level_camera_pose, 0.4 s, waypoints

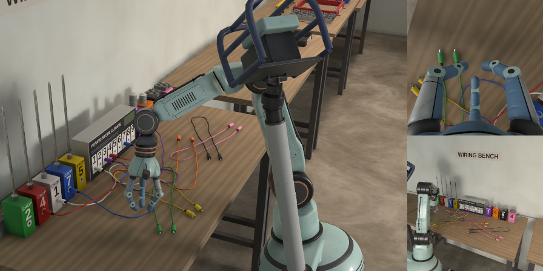R -151 922 1383, -4 96 -29, -93 8 36, 29, tips 0 -23 147, 19 11 146, -20 11 146. Base. Camera 1005, 1 45 90, 100 -3 0
R462731596496596471407508536029t500500500i500500500m500500500 B500500500

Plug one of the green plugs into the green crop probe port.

R482738596512589456401511496029t500501499m500500499
